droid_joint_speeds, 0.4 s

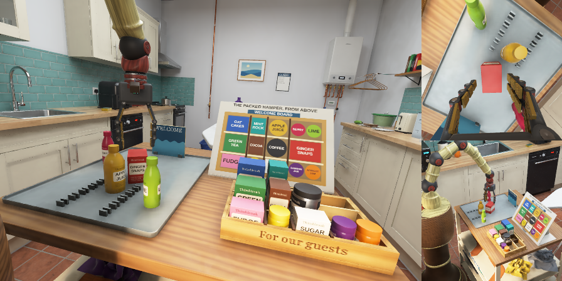R joints -1 23 32 93 -1 32 -33, 587 4 128, 0 -1 -100, -56 83 -1, 78. Torso joints 361. Base. Camera 39 -360 288, 95 22 -22, 24 -97 7

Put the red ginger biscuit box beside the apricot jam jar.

[-0.02, 0.06, -0.07, 0.04, 0.00, -0.02, 0.05, 0.41, 0.000, 0.000, 0.000, 0.000]
